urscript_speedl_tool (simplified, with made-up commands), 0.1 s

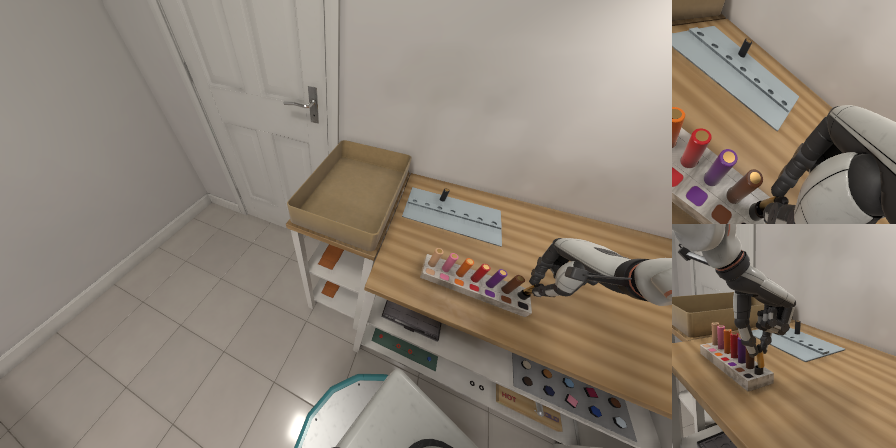R 496 515 259, 0 100 1, 34 -1 94, 1, tips 22 49 176, 24 78 179, 9 64 89, -14 61 79, -31 59 73. Base. Camera 611, 0 75 66, 100 0 0

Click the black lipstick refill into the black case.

speedl(in_tool([0.000, 0.000, 0.000, 0.00, 0.00, 0.00]), a=5)
rq_move(255)
set_thumb([0.000, 0.000, 0.000])
set_index([0.000, 0.000, 0.000])
set_middle([0.000, 0.000, 0.000])
set_ring([0.000, 0.000, 0.000])
set_little([0.000, 0.000, 0.000])
set_base([0.000, 0.000, 0.00])
